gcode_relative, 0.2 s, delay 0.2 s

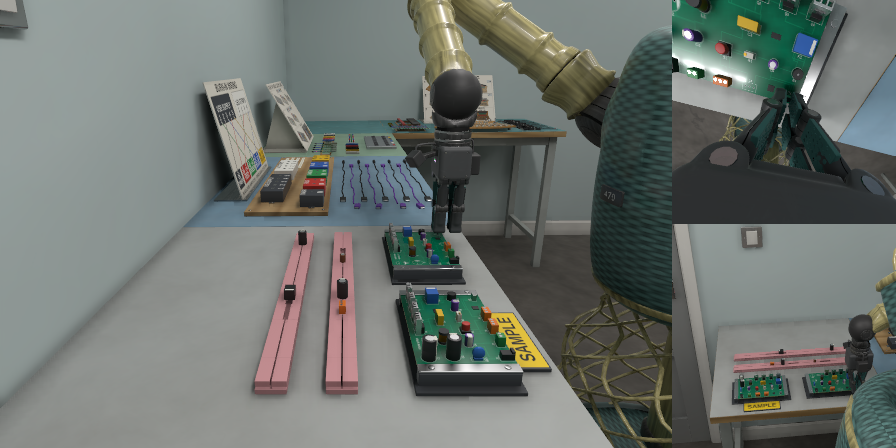R 482 -43 47, 0 0 -100, -6 -100 0, 7. Camera 729 772 327, -5 -95 -32, -100 5 -1

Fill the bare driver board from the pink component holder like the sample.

G91 G1 X0.5 Y-1.1 Z1.0 A0.0 B0.0 C0.0 S0.0
